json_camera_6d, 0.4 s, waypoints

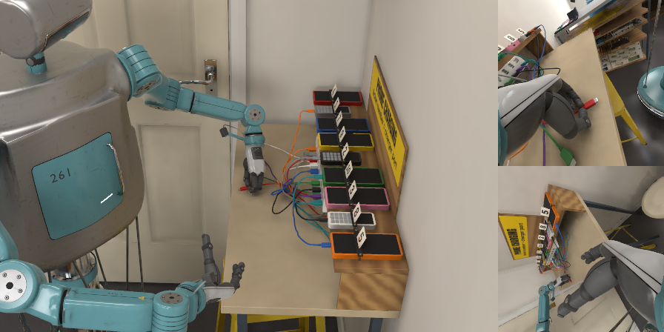R -56 188 1276, 8 -72 69, 58 60 55, 96, tips 15 -12 123, 21 106 124, 4 106 125. L 1 72 1814, -17 85 50, -36 -52 77, 0, tips 18 -36 107, 19 -55 108, 6 -43 74. Base. Camera 1072, 0 -83 -56
{"right": {"position": [-0.056, 0.188, 1.276], "rotation": [0.810, -0.360, -0.463, 0.581, 0.597, 0.553], "gripper": 0.096, "thumb": [0.015, -0.012, 0.123], "index": [0.021, 0.106, 0.124], "middle": [0.004, 0.106, 0.125]}, "left": {"position": [0.001, 0.072, 1.814], "rotation": [-0.918, 0.050, -0.393, -0.359, -0.525, 0.772], "gripper": 0.000, "thumb": [0.018, -0.036, 0.107], "index": [0.019, -0.055, 0.108], "middle": [0.006, -0.043, 0.074]}, "base": [0.000, 0.000, 0.000]}

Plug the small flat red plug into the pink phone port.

{"right": {"position": [-0.055, 0.188, 1.277], "rotation": [0.810, -0.360, -0.463, 0.581, 0.598, 0.552], "gripper": 0.096, "thumb": [0.015, -0.012, 0.123], "index": [0.021, 0.106, 0.124], "middle": [0.004, 0.106, 0.125]}, "left": {"position": [0.001, 0.072, 1.815], "rotation": [-0.918, 0.048, -0.394, -0.359, -0.524, 0.772], "gripper": 0.000, "thumb": [0.018, -0.042, 0.103], "index": [0.020, -0.048, 0.105], "middle": [0.007, -0.043, 0.071]}, "base": [0.000, 0.000, 0.000]}
